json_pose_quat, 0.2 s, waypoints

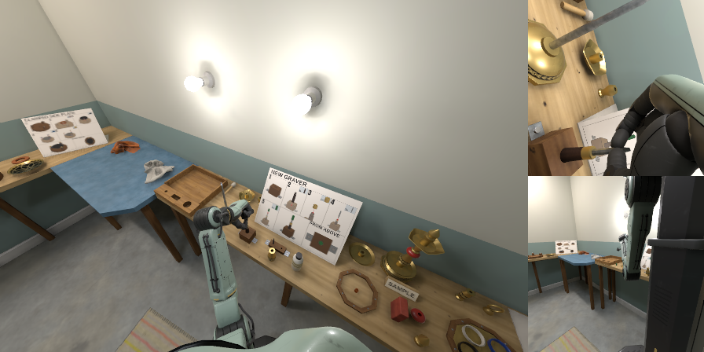R 456 -365 119, -35 -35 -87, 61 -79 7, 0, tips 21 45 128, 25 64 131, 8 54 76, -14 52 67. Base. Head -48 40. Camera 87 -63 784, 51 -57 -64, -74 -67 0
{"arm": {"position": [0.456, -0.365, 0.119], "rotation": [0.114, 0.919, 0.302, -0.225], "gripper": 0.000, "thumb": [0.021, 0.045, 0.128], "index": [0.025, 0.064, 0.131], "middle": [0.008, 0.054, 0.076], "ring": [-0.014, 0.052, 0.067]}, "base": [0.000, 0.000, 0.000], "head": [-0.836, 0.699]}

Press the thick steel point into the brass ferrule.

{"arm": {"position": [0.456, -0.365, 0.125], "rotation": [0.118, 0.918, 0.303, -0.227], "gripper": 0.001, "thumb": [0.025, 0.056, 0.123], "index": [0.027, 0.054, 0.125], "middle": [0.008, 0.053, 0.076], "ring": [-0.014, 0.051, 0.067]}, "base": [0.000, 0.000, 0.001]}
